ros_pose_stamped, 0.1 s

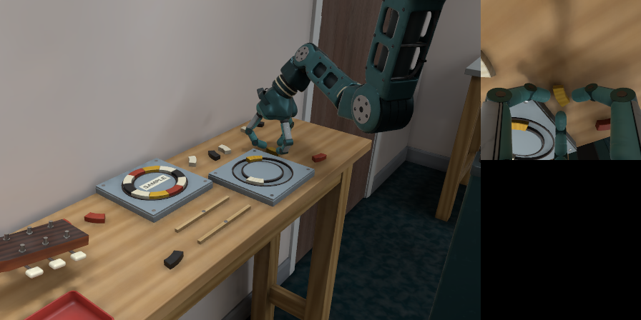R 387 -147 13, 0 0 -100, -91 -42 0, 38, tips 0 -27 136, 23 13 136, -24 14 136. Base. Camera -85 801 508, 46 -77 -45, -85 -53 3
pose: {position: {x: 0.3865, y: -0.1474, z: 0.0130}, orientation: {x: 0.844, y: -0.537, z: 0.000, w: 0.001}}
gripper: {position: 0.0375}
thumb: {thumb_x: 0.0000, thumb_y: -0.0268, thumb_z: 0.1362}
index: {index_x: 0.0233, index_y: 0.0135, index_z: 0.1362}
middle: {middle_x: -0.0237, middle_y: 0.0137, middle_z: 0.1363}
base: {forward: 0.0000, left: 0.0000, turn_left: 0.000}

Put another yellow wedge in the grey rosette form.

pose: {position: {x: 0.3872, y: -0.1467, z: 0.0126}, orientation: {x: 0.842, y: -0.539, z: 0.000, w: 0.001}}
gripper: {position: 0.0361}
thumb: {thumb_x: 0.0000, thumb_y: -0.0238, thumb_z: 0.1362}
index: {index_x: 0.0214, index_y: 0.0126, index_z: 0.1362}
middle: {middle_x: -0.0217, middle_y: 0.0128, middle_z: 0.1363}
base: {forward: 0.0001, left: 0.0000, turn_left: 0.000}
